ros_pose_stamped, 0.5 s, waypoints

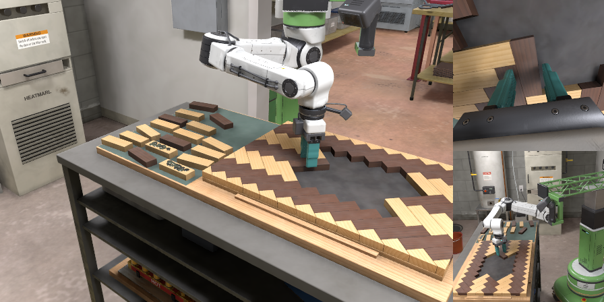R 776 30 69, 0 0 -100, 97 26 0, 46. Base. Camera 1833 -21 618, -88 -15 -45, -16 99 -2
pose: {position: {x: 0.7764, y: 0.0298, z: 0.0686}, orientation: {x: -0.609, y: -0.793, z: -0.002, w: 0.001}}
gripper: {position: 0.0463}
base: {forward: 0.0000, left: 0.0000, turn_left: 0.000}

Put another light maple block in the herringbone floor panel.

pose: {position: {x: 0.7654, y: -0.0296, z: 0.0922}, orientation: {x: -0.669, y: -0.743, z: -0.002, w: 0.001}}
gripper: {position: 0.0413}
